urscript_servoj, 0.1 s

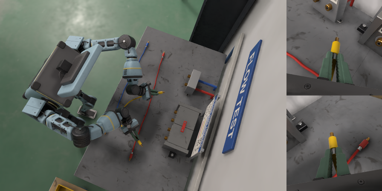R joints 145 14 -123 94 -120 83 117, 656 -146 102, 69 -43 -58, -53 -85 0, 10. L joints 145 23 -123 99 -125 82 115, 657 208 101, 69 44 -58, 53 -85 0, 10. Torso joints 348. Base. Camera 756 -494 1737, -10 37 -93, 93 37 5
servoj([2.5337, 0.2371, -2.1462, 1.6453, -2.0955, 1.4415, 2.0465]) # right
rq_move(232) # right
servoj([2.5327, 0.4082, -2.1531, 1.7363, -2.1860, 1.4246, 1.9994]) # left
rq_move(232) # left
set_torso([0.348])
set_base([0.000, 0.000, 0.0000])

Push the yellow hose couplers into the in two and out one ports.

servoj([2.5275, 0.2194, -2.1353, 1.6293, -2.1545, 1.3333, 1.9650]) # right
rq_move(255) # right
servoj([2.5303, 0.4112, -2.1425, 1.7301, -2.2353, 1.3024, 1.9068]) # left
rq_move(255) # left
set_base([0.000, 0.000, 0.0001])
